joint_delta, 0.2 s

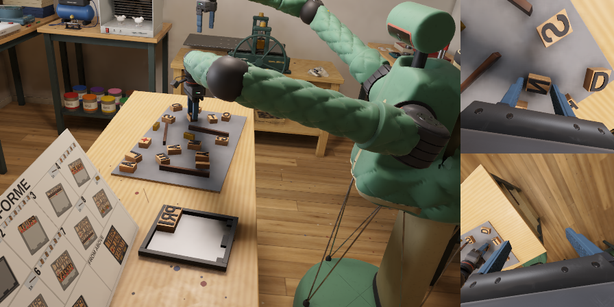R joints 124 52 -110 76 -72 101 -145, 857 -501 299, 0 0 -100, -22 -98 0, 110. L joints 105 13 -107 86 106 -78 102, 807 -124 38, 0 0 -100, 54 -84 0, 55. Torso joints 527. Base. Camera 456 1272 652, 11 -87 -48, -98 -17 8

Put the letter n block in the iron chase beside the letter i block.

L499499500499500499499483 B500500500
